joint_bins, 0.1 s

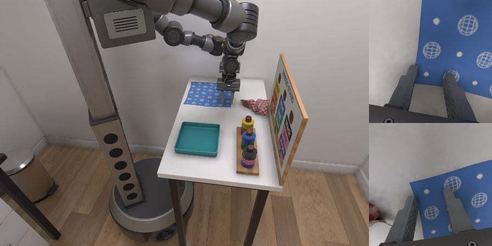R joints 68 1 -122 65 -52 -7 100, 483 -73 802, -1 0 -100, -85 53 0, 36. L joints 35 -10 -17 42 1 -77 77, 590 97 800, 2 3 -100, -85 53 0, 36. Torso joints 907. Base. Camera -34 -901 1451, 24 73 -63, 93 -36 -6

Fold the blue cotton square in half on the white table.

128 128 128 128 128 128 128 83 128 128 128 128 128 128 128 82 128 128 128 128
